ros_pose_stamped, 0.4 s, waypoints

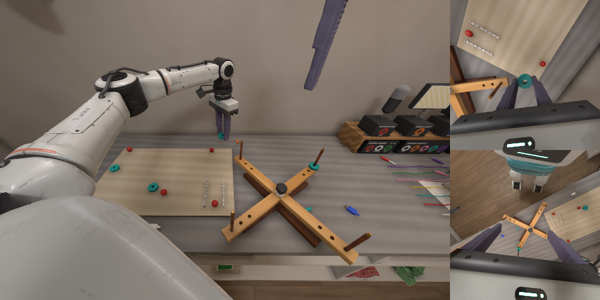R 373 7 474, 0 0 -100, 0 100 0, 128. L 578 373 156, 0 0 -100, 31 95 0, 39. Base. Head 36 40. Camera 139 49 527, 62 44 -64, 58 -81 0
right_pose: {position: {x: 0.3725, y: 0.0074, z: 0.4740}, orientation: {x: 0.000, y: -1.000, z: 0.000, w: 0.000}}
right_gripper: {position: 0.1280}
left_pose: {position: {x: 0.5776, y: 0.3728, z: 0.1557}, orientation: {x: -0.157, y: -0.988, z: -0.002, w: 0.001}}
left_gripper: {position: 0.0386}
base: {forward: 0.0000, left: 0.0000, turn_left: 0.000}
head: {pan: 0.620, tilt: 0.700}

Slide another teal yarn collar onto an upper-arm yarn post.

right_pose: {position: {x: 0.3723, y: 0.0074, z: 0.4739}, orientation: {x: 0.000, y: -1.000, z: 0.000, w: 0.000}}
left_pose: {position: {x: 0.5867, y: 0.2688, z: 0.2079}, orientation: {x: -0.158, y: -0.987, z: 0.000, w: 0.001}}
left_gripper: {position: 0.0000}
base: {forward: 0.0001, left: 0.0000, turn_left: 0.000}
